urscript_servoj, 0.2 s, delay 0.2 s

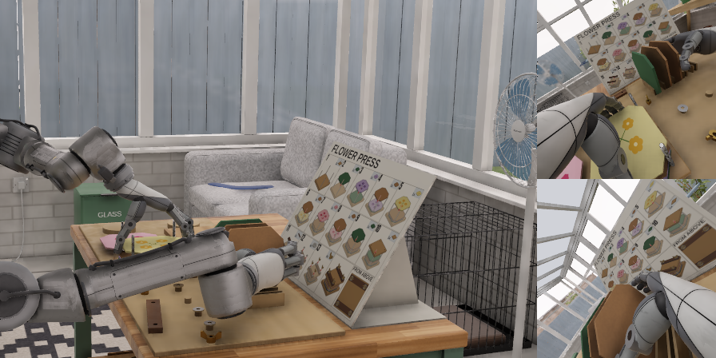R joints 35 19 2 68 95 -53 15, 782 -173 92, 0 100 -5, 100 0 0, 104, tips 6 -33 120, 25 134 120, 6 135 121, -11 135 116. L joints 52 34 -66 110 24 -80 85, 641 2 59, 2 -13 -99, -100 1 -2, 104, tips 7 23 127, 25 -122 129, 6 -121 129, -11 -121 127. Torso joints 739. Base. Camera 274 -1629 526, 34 92 -19, 94 -34 3
servoj([0.6031, 0.3382, 0.0308, 1.1849, 1.6566, -0.9310, 0.2700]) # right
rq_move(0) # right
set_thumb([0.006, -0.033, 0.120]) # right
set_index([0.025, 0.134, 0.120]) # right
set_middle([0.006, 0.135, 0.121]) # right
set_ring([-0.011, 0.135, 0.116]) # right
servoj([0.9154, 0.5854, -1.1552, 1.9214, 0.4240, -1.3988, 1.4794]) # left
rq_move(0) # left
set_thumb([0.007, 0.023, 0.127]) # left
set_index([0.025, -0.122, 0.129]) # left
set_middle([0.006, -0.121, 0.129]) # left
set_ring([-0.011, -0.121, 0.127]) # left
set_torso([0.739])
set_base([0.000, 0.000, 0.0000])

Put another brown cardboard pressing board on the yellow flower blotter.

servoj([0.6028, 0.3375, 0.0298, 1.1853, 1.6552, -0.9302, 0.2709]) # right
set_thumb([0.006, -0.032, 0.119]) # right
set_middle([0.006, 0.134, 0.120]) # right
servoj([0.8916, 0.5772, -1.1835, 1.8865, 0.3851, -1.3550, 1.4898]) # left
set_thumb([0.005, 0.014, 0.130]) # left
set_index([0.025, -0.118, 0.131]) # left
set_middle([0.006, -0.119, 0.129]) # left
set_ring([-0.011, -0.118, 0.128]) # left
set_base([0.000, 0.000, 0.0002])
